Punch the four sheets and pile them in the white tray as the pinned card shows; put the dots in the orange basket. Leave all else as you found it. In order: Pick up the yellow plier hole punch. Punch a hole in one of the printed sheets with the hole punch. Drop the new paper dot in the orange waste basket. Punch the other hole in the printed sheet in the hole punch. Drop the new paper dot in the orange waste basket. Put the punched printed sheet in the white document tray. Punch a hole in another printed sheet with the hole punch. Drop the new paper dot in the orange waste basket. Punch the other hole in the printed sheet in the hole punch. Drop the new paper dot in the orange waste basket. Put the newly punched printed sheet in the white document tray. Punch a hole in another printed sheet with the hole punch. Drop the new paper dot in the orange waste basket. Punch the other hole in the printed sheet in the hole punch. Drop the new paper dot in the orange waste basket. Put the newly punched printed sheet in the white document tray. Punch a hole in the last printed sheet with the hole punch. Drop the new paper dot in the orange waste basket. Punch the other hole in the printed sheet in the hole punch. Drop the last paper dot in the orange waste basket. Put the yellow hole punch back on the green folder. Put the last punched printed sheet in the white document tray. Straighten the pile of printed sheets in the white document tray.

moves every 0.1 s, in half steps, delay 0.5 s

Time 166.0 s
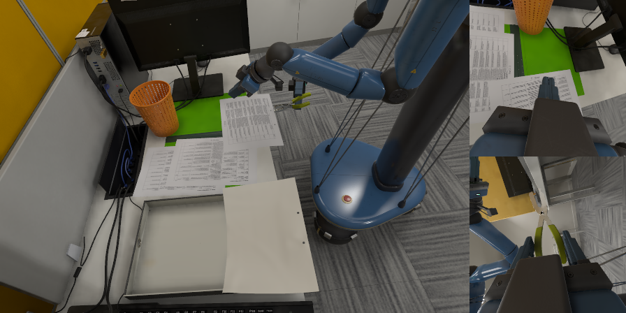C550 R546674462478502402504600501060e612615505 L477637438433570525528492596000e591615401

L397464494503500505500
L402472499501500504500
L408480505501500504500
L419490513
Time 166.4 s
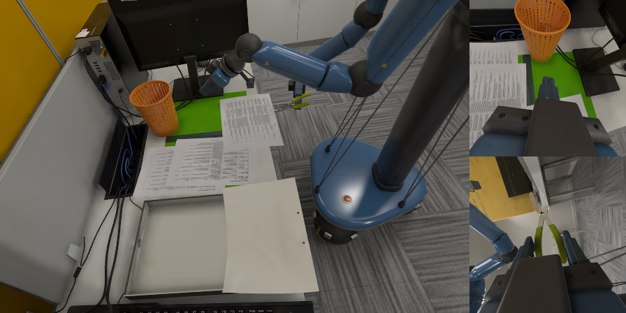C550 R546674462478502402504600501060e612615505 L456630435429568520527500596000e576611404

L428498518
L433504519
L435506522
L455504516502500501500
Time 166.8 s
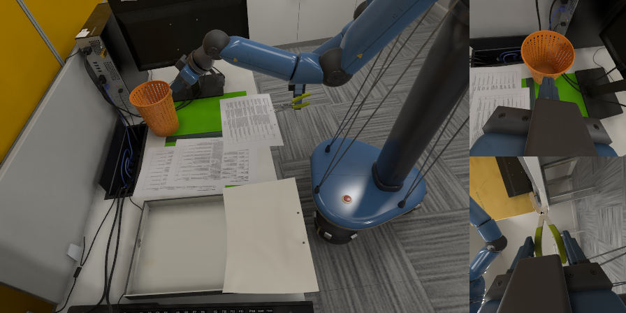C550 R546674462478502402504600501060e612615505 L434624434427565520527501596000e556602407

L485502508
hold
R502498499
hold
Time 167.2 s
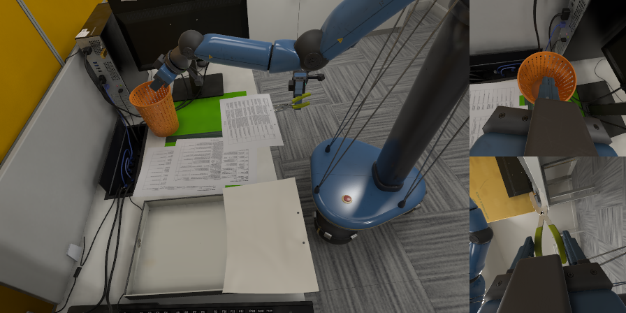C550 R546674462478502402504600501060e612615505 L417623437426565520527501596000e541590409

hold
hold
L499502502
hold
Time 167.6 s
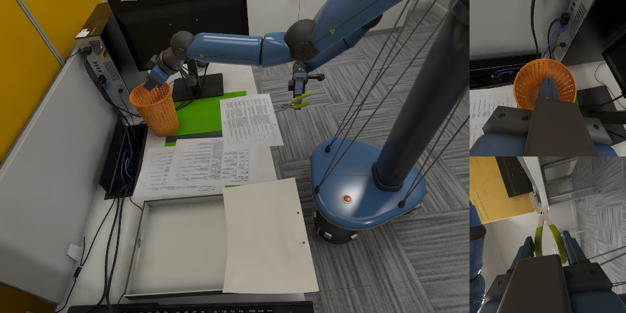C550 R546674462478502402504600501060e612615505 L413623439426564521527500596000e535583411

hold
L500498500500500500536
hold
hold
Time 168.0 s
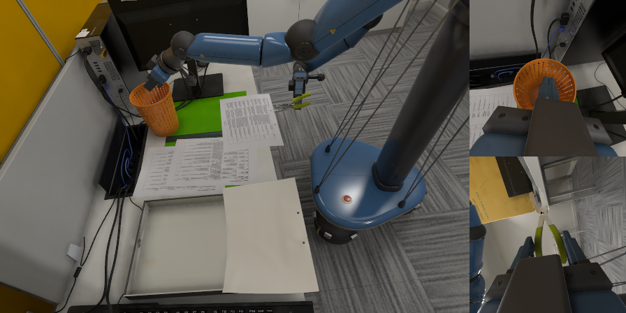C550 R546674462478502402504600501060e612615505 L413624439426564521527500596000e535584411

hold
hold
hold
hold
hold
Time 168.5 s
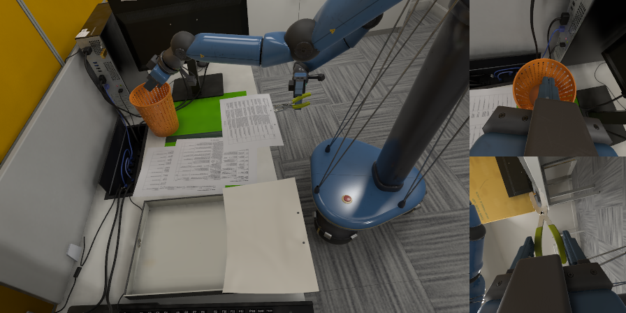C550 R546674462478502402504600501060e612615505 L413624439426564521527500596006e535583411

L502500501
L528500492
L565498480
L590498473
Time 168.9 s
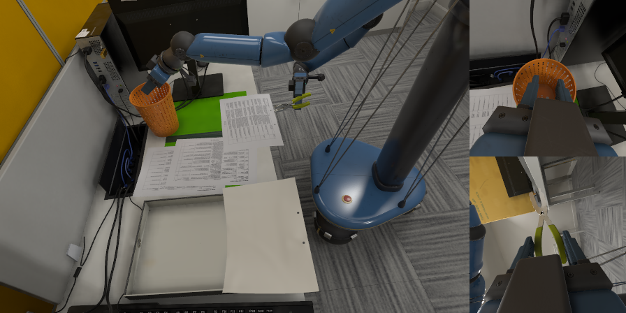C550 R546674462478502402504600501060e612615505 L413624439426564521527500596036e535583411

L596498473
L599504478499498498500
L601512485498498493500
L601522498498498487500
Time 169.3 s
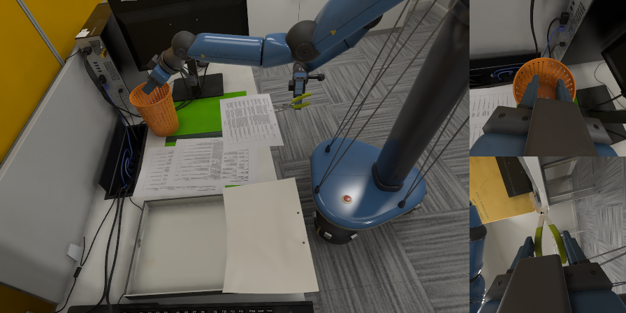C550 R546674462478502402504600501060e612615505 L417624438426565521527500596036e542591409

L600528508497496482500
L601532512495496482500
L603534513496496480500
L603534513496496480500
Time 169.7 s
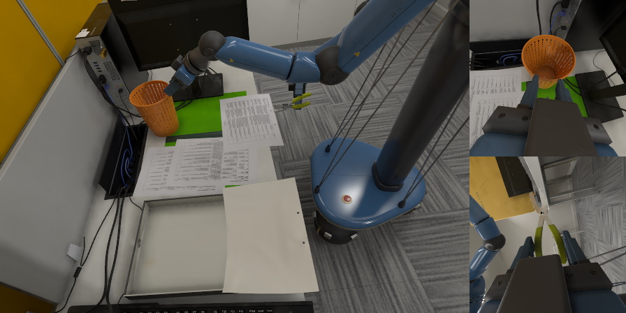C550 R546674462478502402504600501060e612615505 L436624433427565520526500596036e556602406

L602534515496496480500
L600534514496496480500
L602534515494494479500
L602534515494494479500
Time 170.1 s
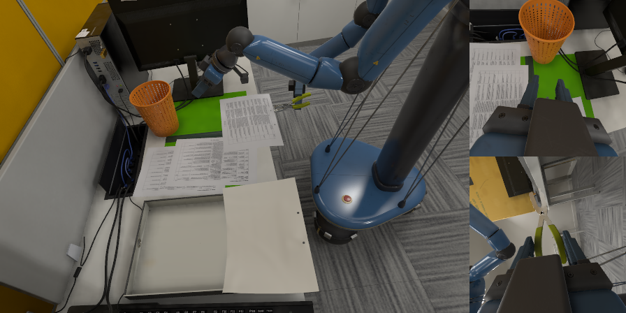C550 R546674462478502402504600501060e612615505 L458629435434573517524499597036e571609405

L602534515496496480500
L603534513496496478500
L603532513496496478500
L602532515496496480500
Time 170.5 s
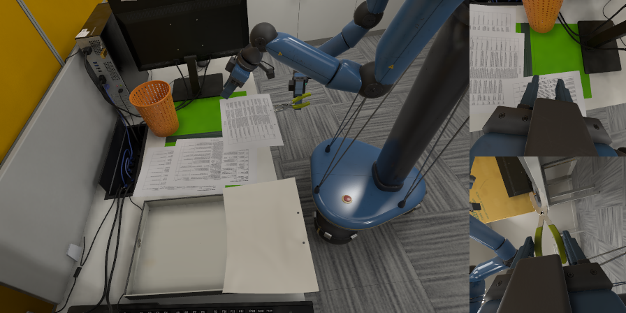C550 R546674462478502402504600501060e612615505 L480636438445582513521499598036e584613404

L602532515496496480500
L581526510496496484500
L538512505
hold
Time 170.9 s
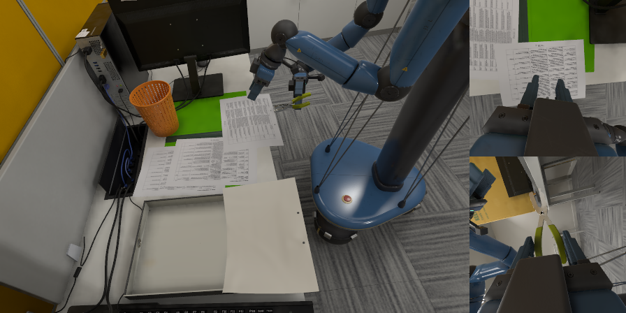C550 R546674462478502402504600501060e612615505 L503644442458590508517499599036e595615401

hold
hold
hold
hold
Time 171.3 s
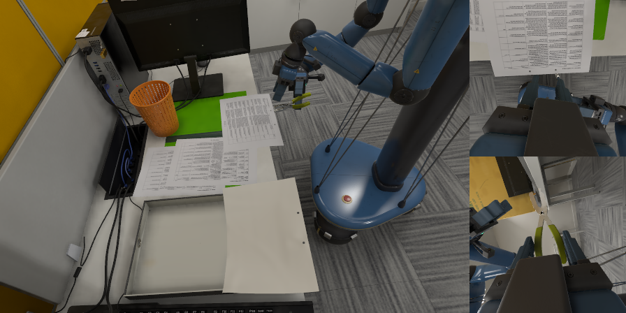C550 R546674462478502402504600501060e612615505 L523650445470595504513500599036e603615397

L500498500
hold
hold
hold
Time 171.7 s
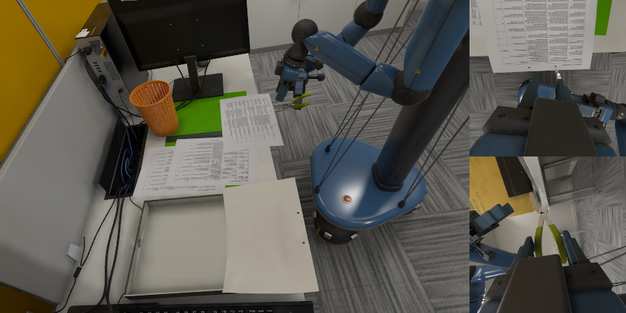C550 R546674462478502402504600501060e612615505 L524651445471596504513500599036e604615397

R518496503
R534494506499500498500
R526496504
hold
R500498500
hold
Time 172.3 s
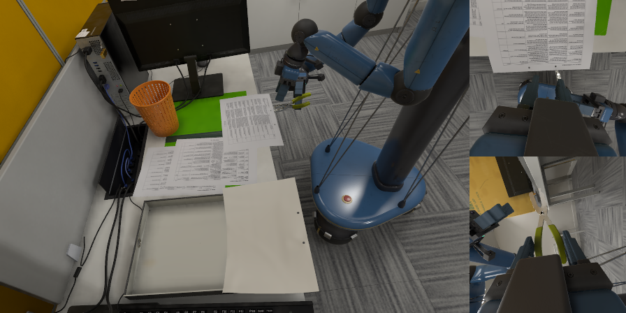C550 R546674462478502402504600501060e612615505 L524650445471596504513500599036e603615397

R501500502 L501500498498504499524
R506500521500504500500 L503504497486520506500
R513502540500508500500 L506510495474536515500
R518502545500508500500 L506512494469542518500
